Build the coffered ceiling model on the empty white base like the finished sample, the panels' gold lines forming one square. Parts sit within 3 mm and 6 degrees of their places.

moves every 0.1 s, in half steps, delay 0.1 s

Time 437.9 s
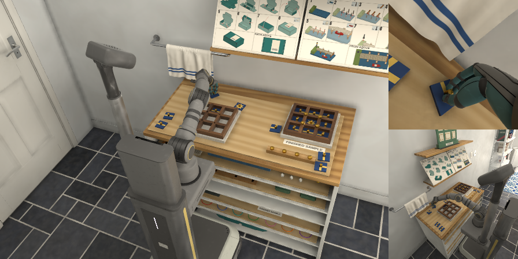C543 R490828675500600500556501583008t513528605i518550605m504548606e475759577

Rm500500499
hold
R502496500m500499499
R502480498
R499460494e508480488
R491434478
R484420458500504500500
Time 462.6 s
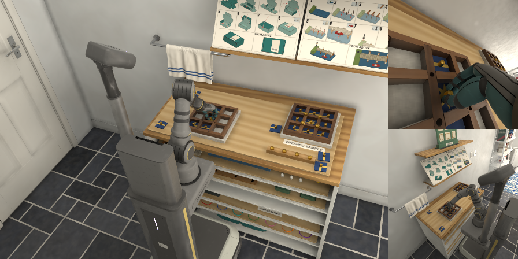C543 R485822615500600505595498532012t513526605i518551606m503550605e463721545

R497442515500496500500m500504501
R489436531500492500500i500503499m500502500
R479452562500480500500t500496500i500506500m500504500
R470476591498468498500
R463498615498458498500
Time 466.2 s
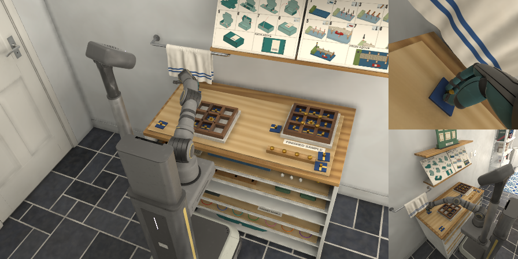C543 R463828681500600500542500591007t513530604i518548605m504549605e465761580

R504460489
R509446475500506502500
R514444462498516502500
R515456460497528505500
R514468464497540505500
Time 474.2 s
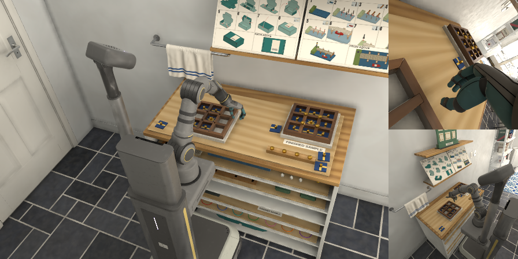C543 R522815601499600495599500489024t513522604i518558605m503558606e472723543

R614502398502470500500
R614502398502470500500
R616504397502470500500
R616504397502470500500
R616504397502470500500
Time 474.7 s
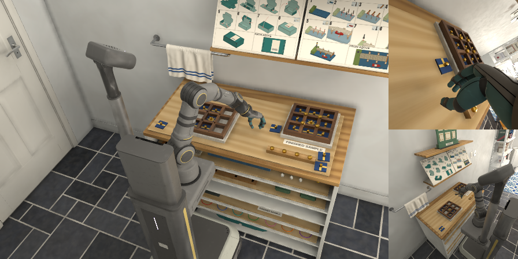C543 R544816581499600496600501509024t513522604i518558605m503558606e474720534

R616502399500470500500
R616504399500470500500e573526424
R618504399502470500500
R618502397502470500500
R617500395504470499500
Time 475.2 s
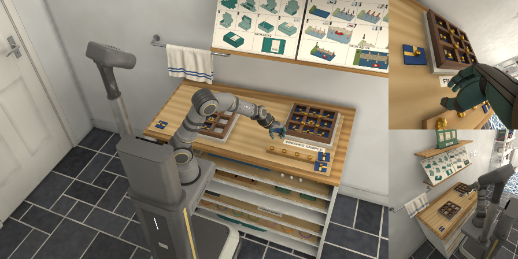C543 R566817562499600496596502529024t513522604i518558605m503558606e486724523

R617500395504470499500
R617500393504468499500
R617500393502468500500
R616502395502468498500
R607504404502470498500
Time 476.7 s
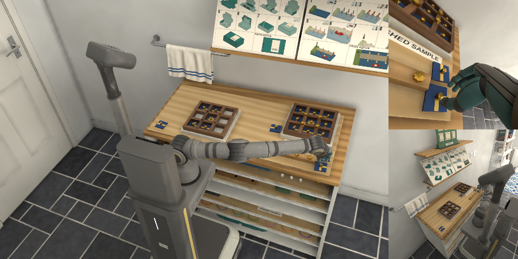C543 R609821523500600500577500563024t513522604i518558605m503558606e513767498

R497524505t500503500i500497500m501496500
R497538505500498500500t500505500i500495500m501494500
R497540503i500495500m500494500
R498530502t500504500i500495500m500494500
R498518502t500504500i500495500m500494500
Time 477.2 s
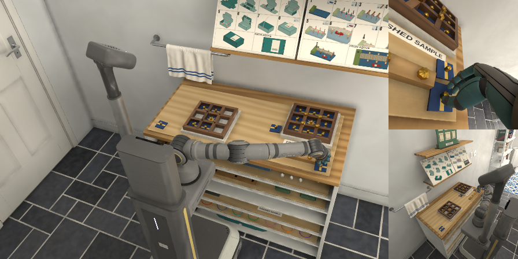C543 R609825524500600500577500564015t513525604i518553605m504553606e513768498

Rt500504500i500495500m500494500
Rt500504500i500494500m500494500
Rt500501499i500498499m500499499
Rt500504498i499497498m500499498
Rt500505498
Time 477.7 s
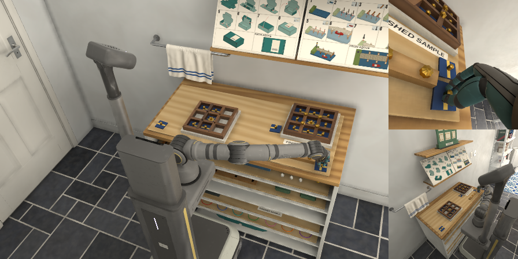C543 R609827524500600500577500564007t513527605i518548606m503546606e513769498

hold
R500494500m500499500
R500478500
R498456502
R488430511500502500500
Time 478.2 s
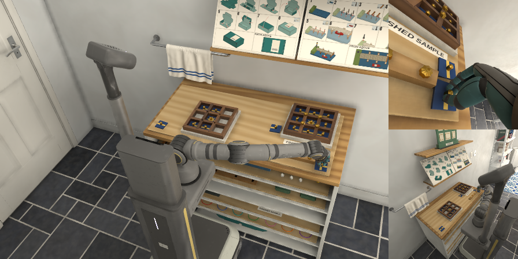C543 R609826524500600500577500564007t513528604i517549605m503547605e513769498

R477416524500506500500e473438482
R457428545502518498500
R437454564501532496500
R415478585503542493500
R399494597503548495500
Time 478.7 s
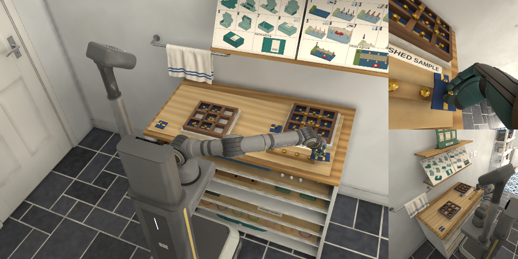C543 R603813531502600500583498556007t513528604i517549605m503547605e508756495

R390500603505550495500
R386502604505550497500
R391498599507550494500
R396494594507548494500
R402490592509548494500e410446636
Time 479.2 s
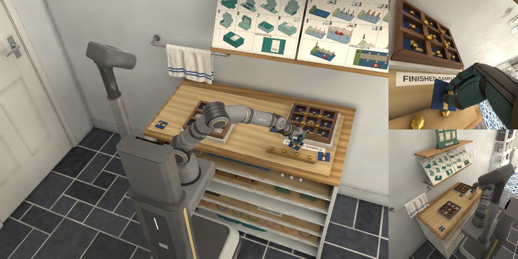C543 R582814551506600501596494526007t513528604i517549605m503547605e494730513

R402490592509548494500e415464612
R401490597509548496500
R398492601509550494500
R395494604509552494500
R393494607509552494500
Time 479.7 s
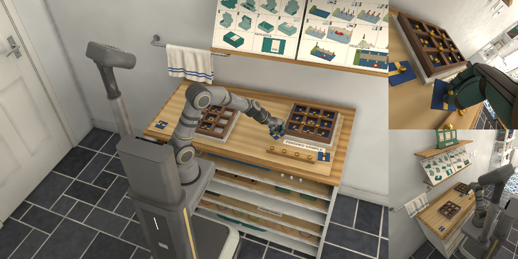C543 R563812569510599504599490494007t513528604i517549605m503547605e478722534

R391496607509552494500
R391496607509550496500
R389498608509550496500
R389498608510550498500
R389498606510550498500
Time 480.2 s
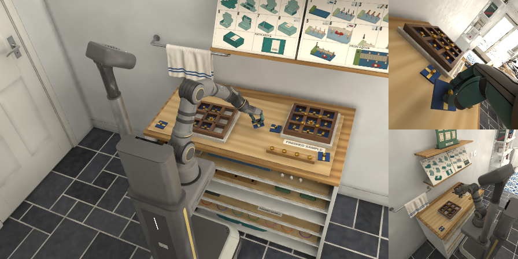C543 R542811590516599506591488460007t513528604i517549605m503547605e471722544

R391498605512550497500
R389498606512550497500
R391498605512550497500
R399498597512548497500
R416498581512546497500
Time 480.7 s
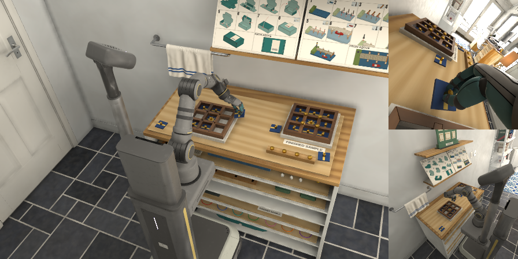C543 R521811611520598507572490431007t513528604i517549605m503547605e468729557

R432504563510538498500
R448512549
R463516535
R478514521
hold
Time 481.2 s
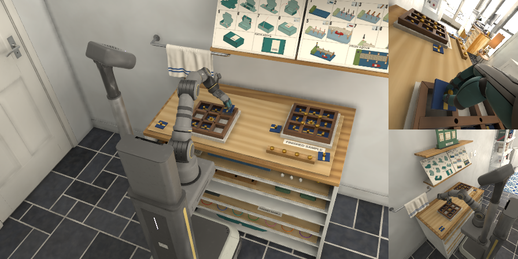C543 R509813622523597508557493418007t513528604i517549605m503547605e465738568

hold
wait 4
R504498499
hold
hold
hold
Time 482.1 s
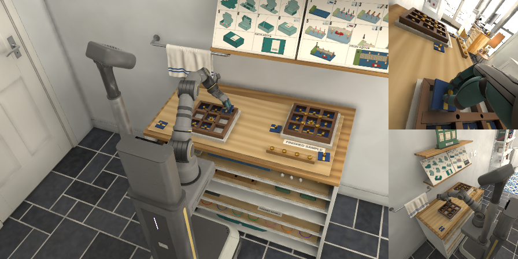C543 R508813623523597508557493418007t513528604i517549605m503547605e465739569

hold
R502504500
R502510500498498498500
R502514500498496498500
R500514500495496497500e505508505
R500510500498496498500
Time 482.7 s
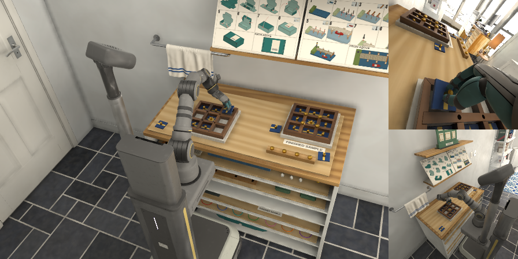C543 R509815623523597507558492419007t513528604i517549605m503547605e465740569

R498506498
R498504498
R497502497
R500504498499500504500
R502508500497500507500
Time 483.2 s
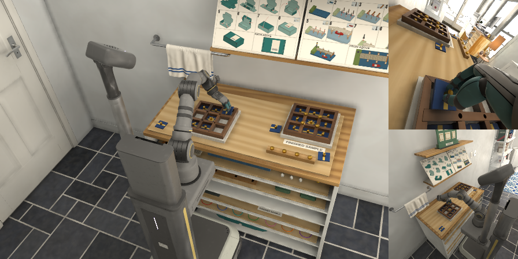C543 R508816623524597507559491420007t513528604i517549605m503547605e466740569

R504510501496500511500
R504512501495500513500
R504514501493500516500t499503499m500498499
R507514503494500518500
R509516502492500520500
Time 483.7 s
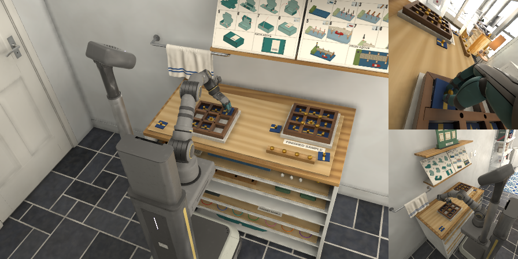C543 R508818623516599504560493420007t513528604i517549605m503547605e468742570

R509516502492500520500
R507516503494500518500
R506516501495500513500
R506514501496500511500
R504514499498500509500
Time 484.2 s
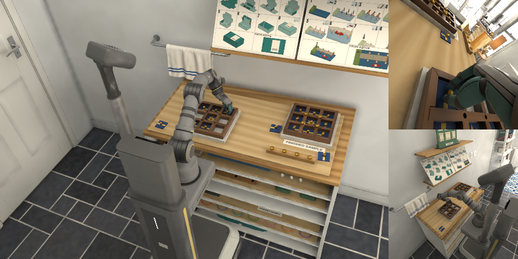C543 R509822623505600499560497420007t512528604i517549605m503547605e471746572

R502508502499500506500
R502504500
hold
hold
Rt500503500i500498500m500499500
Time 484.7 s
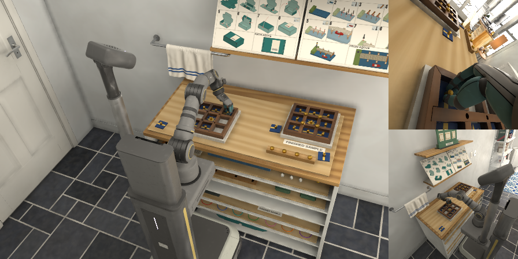C543 R509823623501600499560498420007t512528604i517549605m503547605e472748573

Rt500501500i500499500
R500498500t500499500i500501500m500501500
Ri500501500
Rt500498500i500502500m500502500
R502496500
R502480500
R505462497t500501500i500501500m500504500
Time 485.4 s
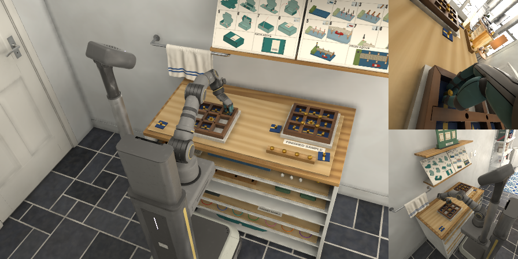C543 R509823623501600499560498420011t512526604i517551605m503548605e472748573

R525450486
R551452472t501499500i500503500m500504500
R584468456t501495500i500506500m500506500
R608486444
R624498434t500496500
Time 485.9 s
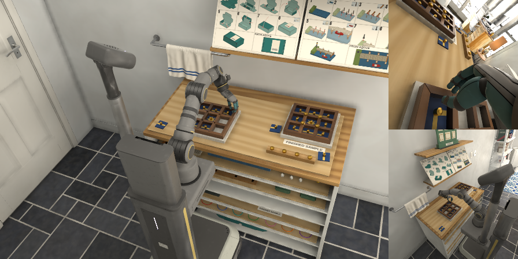C543 R515815620501600499560498420017t513525604i518554605m503554605e474744569

R630504431500498502500
R632506431
R632508431502498502500e555508471
R632508431e557516471
R632508431502498500500
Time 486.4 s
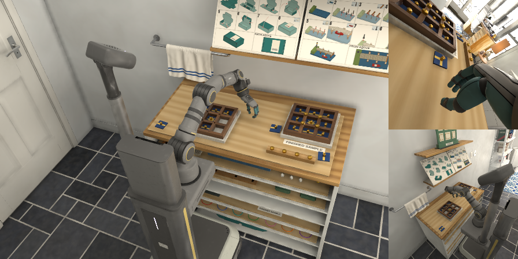C543 R540816607500600499561499421024t513521604i518557605m503557605e482744564

R626508434
R619510438
R597514449
R571520461
R542518476
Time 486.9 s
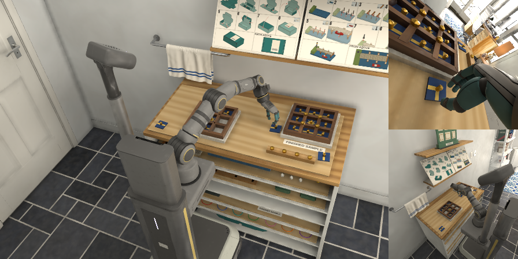C543 R565818594500600500561500421024t513521604i518557605m503557605e493749560

hold
R507504496
hold
hold
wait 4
R498500500
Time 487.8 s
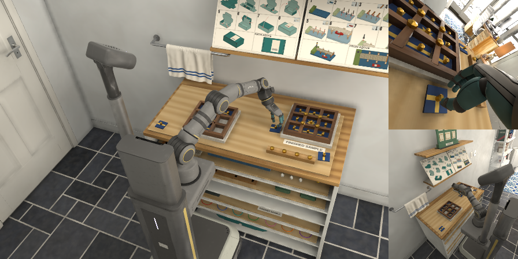C543 R569820592500600500561500421024t513521604i518557605m503557605e496752559

hold
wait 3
R500512500
R500528500502498500500t500503500i500497500m501497500
R500540500t500505500i500495500m501494500
R500542500i500495500
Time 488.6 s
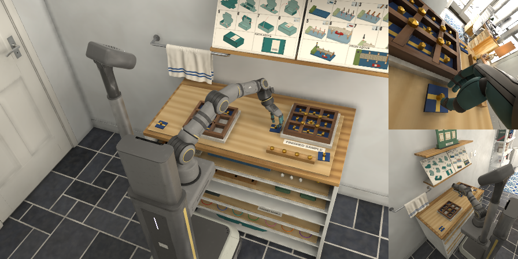C543 R569821592500600500561500421024t513521604i518557605m503557605e496752560

R500530500t500504500i500494500m500494500
Rt500504500i500494500m500494500
R500506500t500504500i500494500m500494500
Rt500504500i500494500m500494500
Rt500501499i500498499m500499499
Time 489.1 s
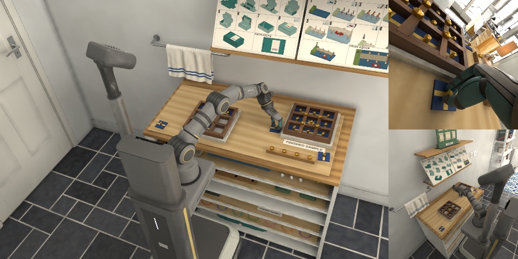C543 R569827592500600501562500422008t513527605i518549606m504548606e496754560

Rt500504498i500497498m500499498
hold
hold
R496482499m500499500
R487466499
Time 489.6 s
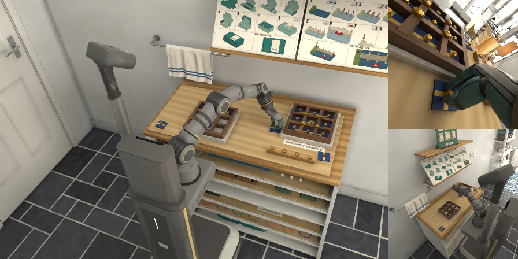C543 R569827592500600501562500422007t513528604i518548605m504547605e496754560

R459454499496500499500
R428452500493502497500
R398458501489502496500e447428492
R379466501489504496500
R367472500487504497500
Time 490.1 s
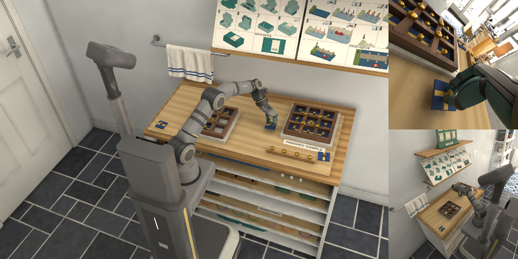C543 R562821592501600499562498422007t513528604i518548605m504547605e490745559

R362474499487504497500
R360474499487504497500
R362476499487502497500
R362476499487502497500
R360476499487504497500
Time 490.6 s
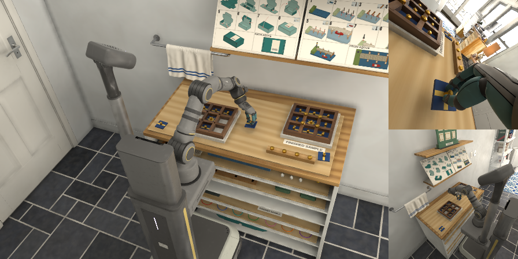C543 R536815592504599491560490421007t513528604i518548605m504547605e478734557

R360476499487504497500
R362476499487504495500
R367480500487504495500
R377488500487502495500
R405506499
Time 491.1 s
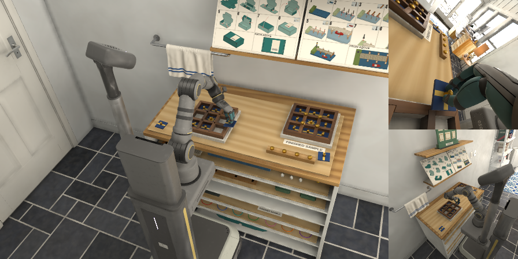C543 R507811592508598482558481421007t513528604i518548605m504547605e467728556

R436522500
R467522499498502500500
hold
R496506499
R500502500
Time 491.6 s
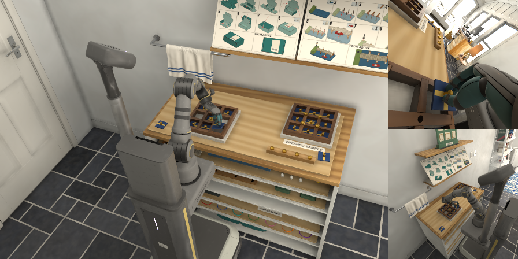C543 R494813592509597478557477421007t513528604i518548605m504547605e463729558

hold
Rt501503500m500498499
hold
hold
hold
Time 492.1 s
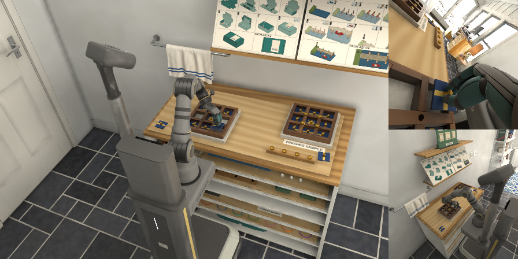C543 R494813592509597478557477421007t513527604i518548605m504547605e463729558

R504500499
hold
hold
hold
hold
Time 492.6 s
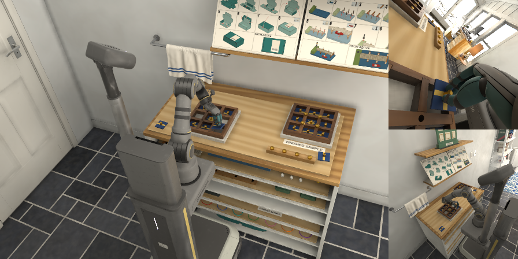C543 R494813592509597478557477421007t513527605i518548605m504547605e463729558

R500504500500498502500
R500508500500494502500
R500512500501492504500
R502512500501492504500
R500510502e508502500
hold
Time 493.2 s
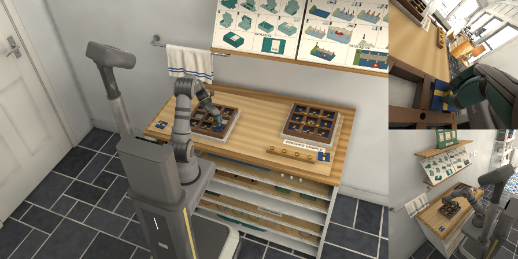C543 R494815592508597478560478423007t513527605i518548605m504547605e463729558

R499504504
R501502504
R500506502504500501500
R502508500509500502500
R502512498511500504500
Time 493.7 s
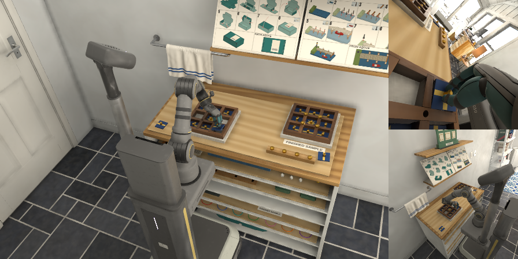C543 R494816592507597479561479423007t513527605i518548605m504547605e464729558

R501512496513500505500
R503514495516500507500
R503514495518500506500t500504499m500499500
R505514493520500508500
R503514493520500508500
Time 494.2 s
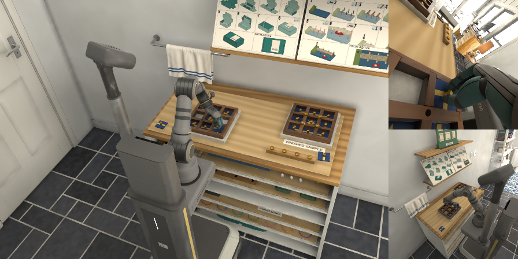C543 R494818592505599486561486422007t513528605i518548605m504547605e464727555

R503514493518500506500
R503514495513500505500
R503514495511500504500
R503514497509500504500
hold
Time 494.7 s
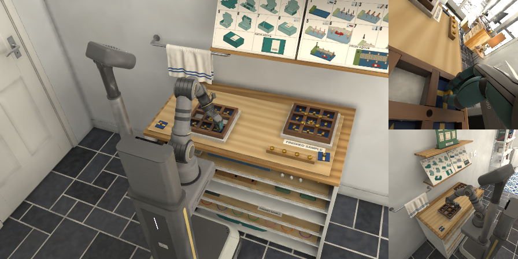C543 R494822591500600499561499421007t513528604i518548605m503547606e464725552

R502506498
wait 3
Rt500503499
R502498500t500501500i500499500m500499500
Rt500499500i500501500m500501500
Rt500499500i500502500m500502500
Rt500498500i500502500m500503500
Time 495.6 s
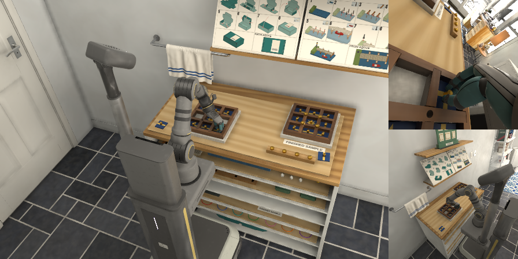C543 R494823591499600501561502421008t513527605i518548605m503547606e464724551

R500496500t500498500i500502500
R500480500i500502500
R504462499500498500500t500501500i500502500m500504500
R522450491500494500500m500503500
R549452481500490500500t500499500i500503500m500504500
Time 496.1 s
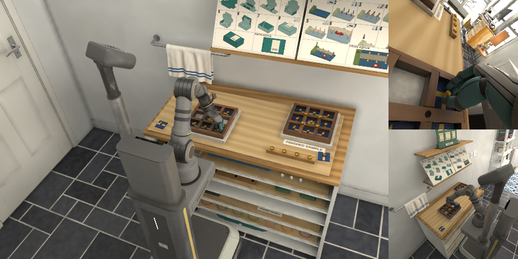C543 R494821591499600501562502421014t513525605i518551605m503550606e464724550

R583466467500484500500t500495500i500506500m500506500
R609484455500480500500
R625496447500476500500
R633500443500474498500
R635502442500472498500
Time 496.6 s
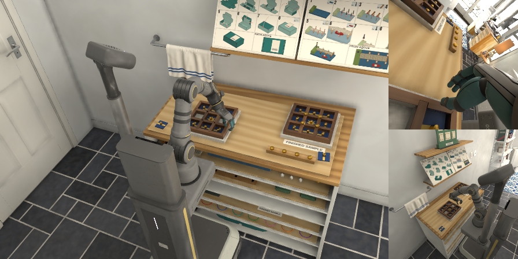C543 R509815585499600502569502428024t513521605i518557605m503558606e465721543

R636502442500472498500
R636504442500472498500
R636504442500472498500
R636504442500472498500
R636504442500472498500
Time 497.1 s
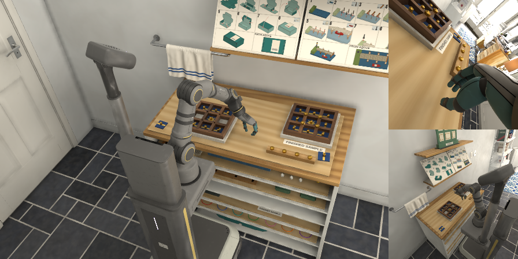C543 R533815574499600501580502440025t513521605i518558605m503558606e470721540

R636504442500472498500
R635504442500472498500e560522486
R636504442500472498500
R636504442502472498500
R636504442502472498500
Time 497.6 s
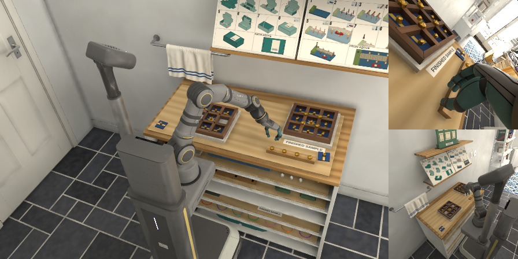C543 R562816562499600500591501458025t513521605i518558605m503558606e481725538

R636504442502472498500
R636504442500472498500
R637504444500472498500
R637504446500472500500
R633504447502472500500
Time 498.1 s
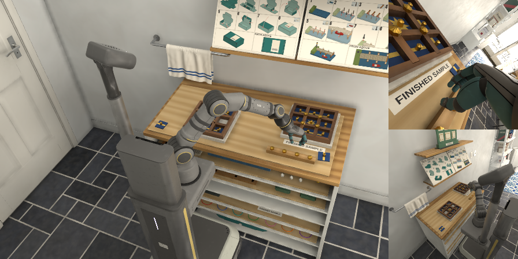C543 R588817551499600500597501476025t513521605i518558605m503558606e496733532

R626504449502472500500
R612506454502472498500
R590512461502480498500
R567518470
R541518480
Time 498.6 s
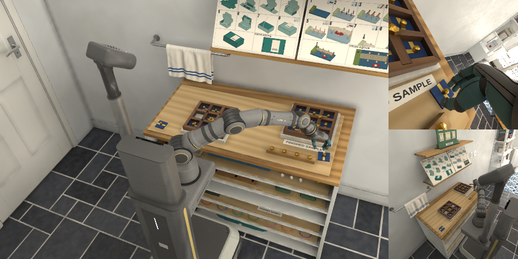C543 R610818542499600499600501493025t513521605i518558605m503558606e511752523

hold
hold
hold
hold
hold
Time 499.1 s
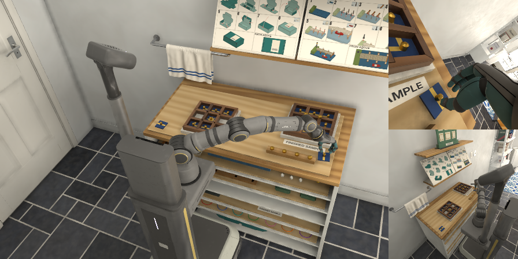C543 R617820538500600500600500496025t513521605i518558605m503558606e515760522

hold
R498498502
hold
R497498503
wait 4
R500514502
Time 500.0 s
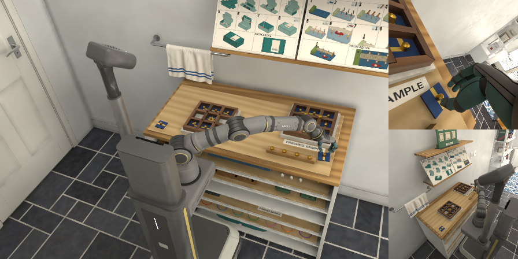C543 R616820539500600500600500496025t513521605i518558605m503558606e514759522

R500528502502498500500t500504500i500497500m500496500
R500542502t500506500i500495500m500494500
R500544500t500506500i500495500m500494500
R500532500t500505500i500495500m500494500
Rt500505500i500495500m500494500
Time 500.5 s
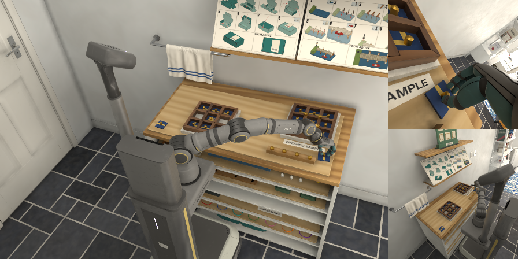C543 R617826539500600501600500497014t513526605i518553605m503552606e515761522

Rt500505500i500495500m500494500
Rt500505500i500494500m500494499
Rt500503499i499498499m500498499
Rt500505498i499497498
hold
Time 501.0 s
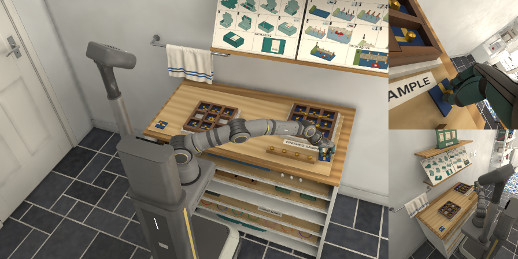C543 R617828539500600501600500497007t513529605i518549606m503547606e515762522

hold
R498480502
R495458503
R478432513
R457420526498500500500e465416498
R426428544496502499500
